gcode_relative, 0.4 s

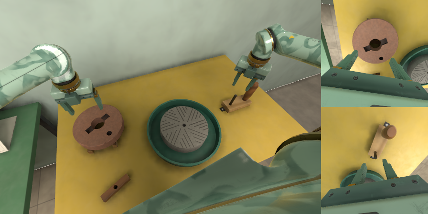R 368 -556 941, 0 0 -100, -86 -50 0, 46. L 523 69 965, -1 0 -100, -21 -98 0, 92. Base. Head -27 54. Camera 118 -33 1406, 53 -27 -81, -45 -89 0

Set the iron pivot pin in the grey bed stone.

T2 G91 G1 X24.3 Y51.9 Z-52.0 A-0.1 B0.0 C-6.1 S92.0
